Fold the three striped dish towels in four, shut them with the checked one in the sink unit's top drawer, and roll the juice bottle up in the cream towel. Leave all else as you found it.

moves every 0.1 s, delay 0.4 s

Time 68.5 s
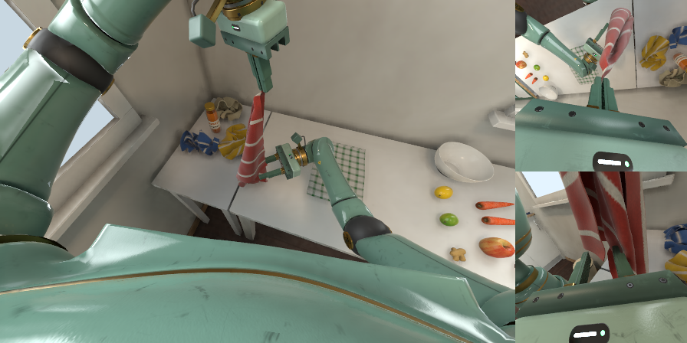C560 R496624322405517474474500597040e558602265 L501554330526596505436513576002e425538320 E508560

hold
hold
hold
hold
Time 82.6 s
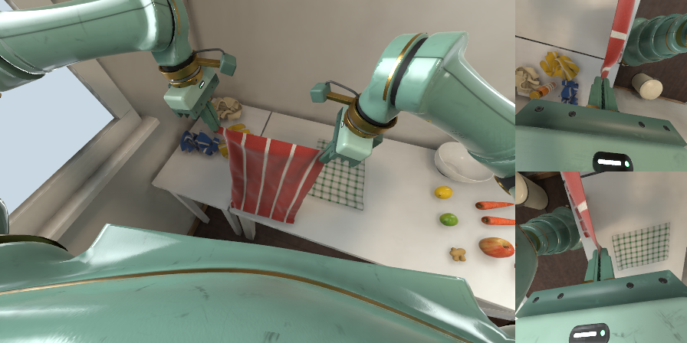C560 R535584307487598513533492594002e607558280 L472579329519598502468508406002e392534307 E508560

R509511524499500501500 L508511525499500500500
R509511524499500501500 L507511525
R509511524499500500500e490512501 L507511525500500501500
R509511524499500500500 L508510525499500501500
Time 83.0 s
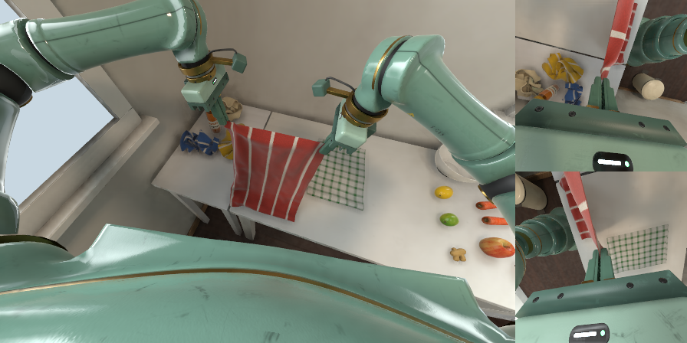C560 R539589317486598511533495594002e605564279 L475584338518598499468505405002e399537311 E508560

R509511524 L508510524
R509512523499500501500 L508511524499499501500
R508512522499500501500 L507512523
R507513520 L506513521500500500500
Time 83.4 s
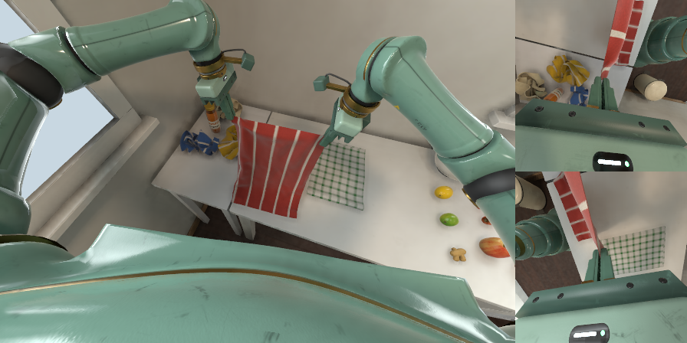C560 R542594327485598508533497594002e602568279 L479590349518598497467503406002e406540315 E508560

R506516516502500499500 L504516517502500500500
R505519513504500499500e489517496 L503519514504500499500
R504520511505501499500e489519494 L503520510505499499500
R504522509505501498500 L502522508505499499500
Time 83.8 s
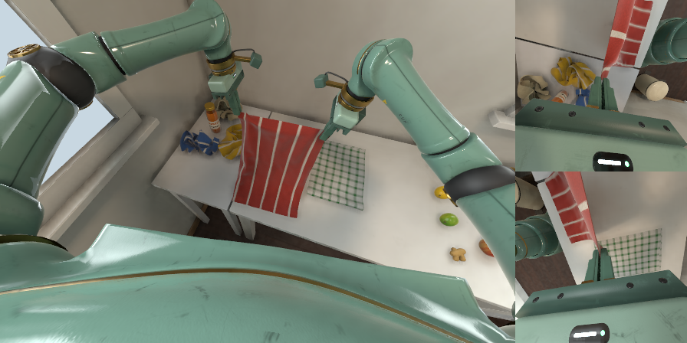C560 R546600337484598506533500595002e597571281 L482595359517598494468500405002e416543318 E508560

R504523508505501498500 L502522508505500499500
R504523508505500498500 L502522508505500498500
R503523508505500498500 L502522508506499498500
R503522508505501498500 L501522508506499498500
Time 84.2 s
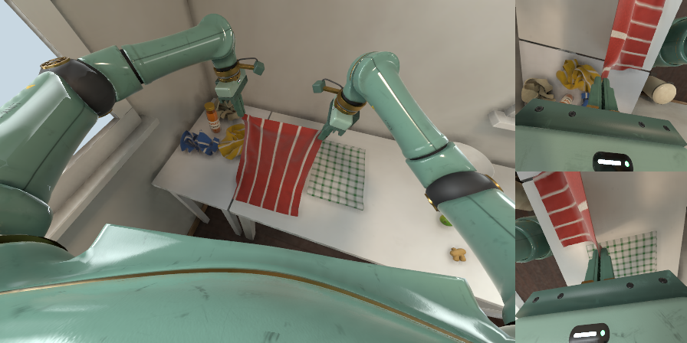C560 R548608343485598509533496594002e592577280 L484603365518598498468504405002e421548318 E508560

R504522508505501498500 L501522508505499499500
R504521507505500499500 L502521507504500499500
R503513504 L501513504503500499500
hold
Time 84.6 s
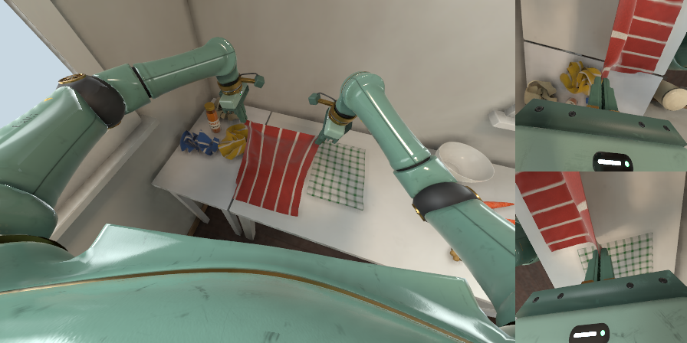C560 R549618347487598516533489594002e589583277 L485613368520598504468511406002e421554317 E508560

hold
hold
hold
hold
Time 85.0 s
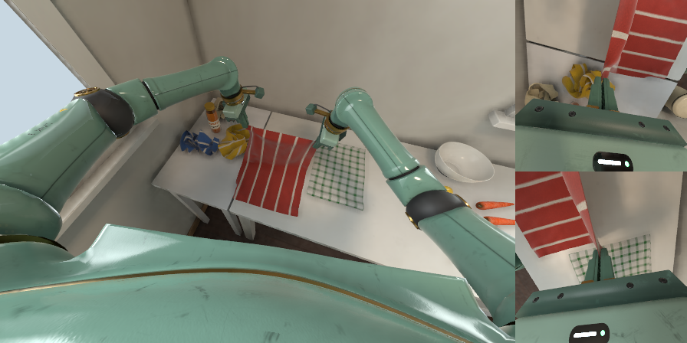C560 R550626350489597521533483593002e588587274 L486621371522597510469516406002e422559316 E508560

hold
hold
hold
hold
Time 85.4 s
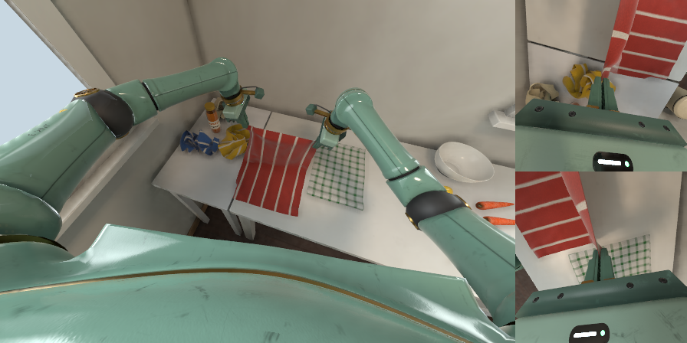C560 R550626350489597522533483593002e588587274 L486621371522597510469517406002e422559316 E508560

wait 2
R497485491499500500500 L496485491499500501500
R494471482498500500500 L493472482498500501500
R493465477497500501500e509493501 L491465478498500501500
R493466477497500501500 L491465478497500501500
R493466478497500501500 L491465478496500502500
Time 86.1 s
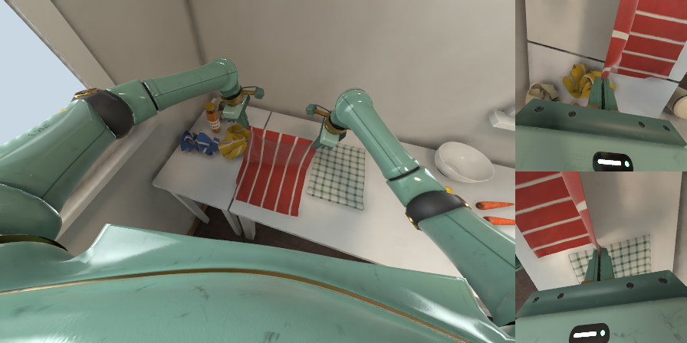C560 R550626350489597522533483593002e588587274 L486621371522597510469517406002e422559316 E508560

R494466478496500501500 L492466478496500502500
R493467477496500501500 L492467478497500501500
R493468477497500501500 L492467477497500501500
R493470477 L491470477
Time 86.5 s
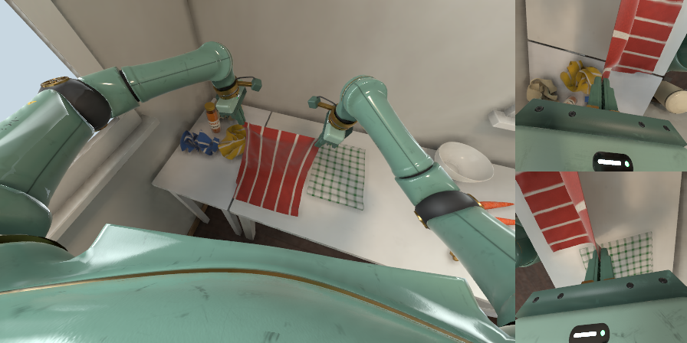C560 R547613342488597519533486593002e592584275 L484608363521597508469514406002e414553316 E508560

R493472477500500500500 L491472478500500500500
R492475478 L492475478501500500500
R492476477501500500500e508481504 L492476477501500500500
R493476477501500499500e508481504 L491476476501500500500
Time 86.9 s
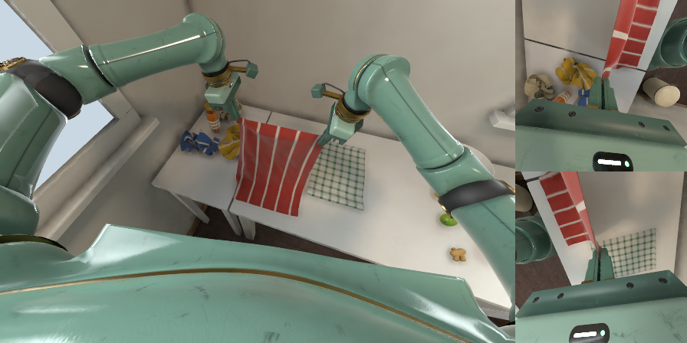C560 R544600332487598515534490594002e599575277 L480595353520598504469510406002e407544315 E508560

R493476476501500499500 L491476476501500499500
R492477477501500499500 L491476477501500499500
R492477477502500500500 L492476477502500500500
R493476477 L492476477
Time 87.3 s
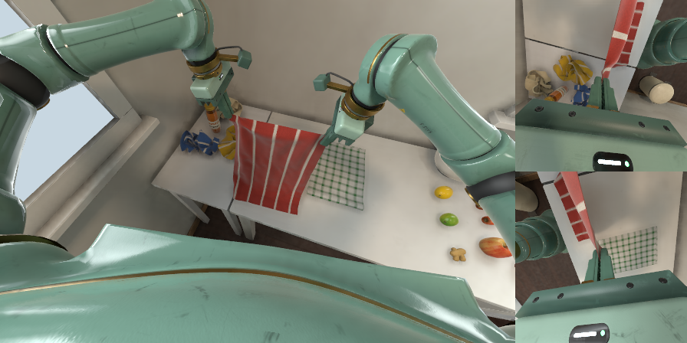C560 R541589323487598517534489593002e604566279 L477584344520598505469511406002e400538312 E508560

R493477477501500500500 L492477477501500500500
R492479479501500499500 L491479478501500500500
R491481481501500499500e496478508 L490481480502500500500
R490485485 L490486485
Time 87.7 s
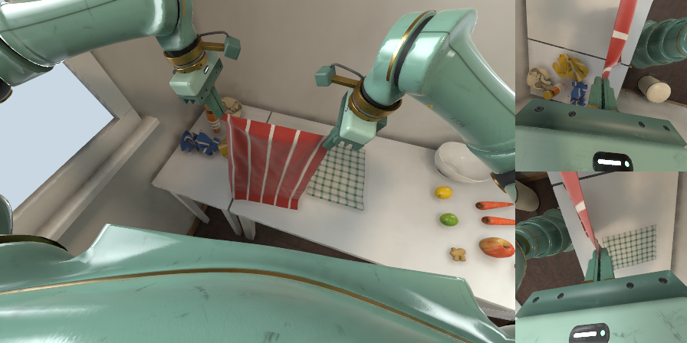C560 R537579313489597520533485593002e606556281 L473574334521597508469515406002e394532308 E508560

R489490488 L490490489
R489495492500500500500 L489494493
R489497494 L488497494
R490499495 L489499495
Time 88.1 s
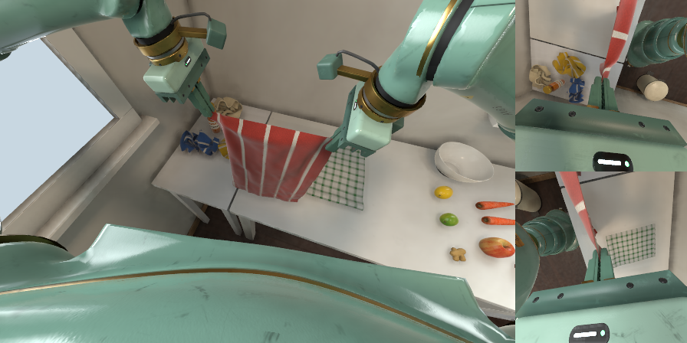C560 R534570304490597522533483593002e606545284 L470566325522597511469517406002e389526304 E508560

R491502495 L490501495
R492506494 L492506494
R494510493 L494511493
R497514494 L496514494
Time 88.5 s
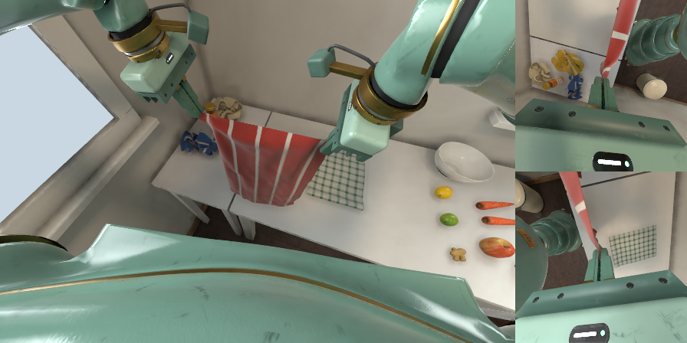C560 R529568300490597522533483593002e603540288 L465563322521597511469517407002e385525300 E508560

R499515496 L498515497
R501515500499500501500e502520496 L501515500498500500500
R503515504497500501500e502522495 L502514505497500501500
R504515508496500501500 L503514509497500501500
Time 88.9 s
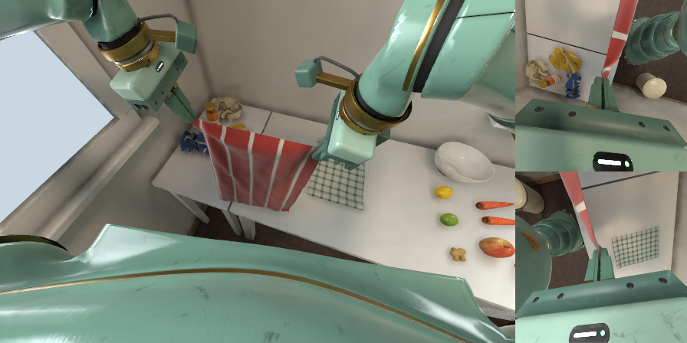C560 R526570298490597522533483593002e600541289 L462565320521597511469517406002e381527297 E508560

R504514511497500501500 L504514512497500501500
R505513513497500501500 L504513514496500501500
R506513515497500501500 L505513516497500501500
R507513519497500501500 L506513519498500501500
